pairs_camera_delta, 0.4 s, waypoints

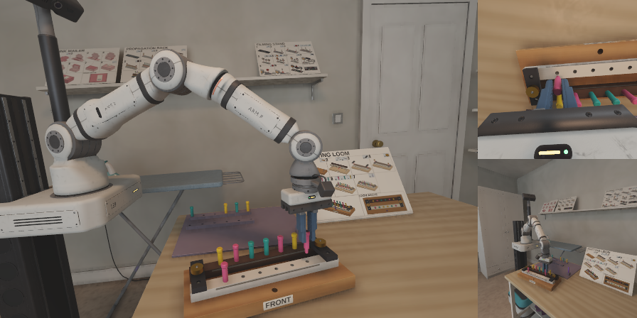R 168 190 535, 6 99 15, -97 10 -24, 14. Base. Camera 406, -6 -99 -15

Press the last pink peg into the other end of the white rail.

position x=+1 y=+5 z=+1 rotation rx=-0.2 ry=+0.1 rz=-0.3 grip=-14
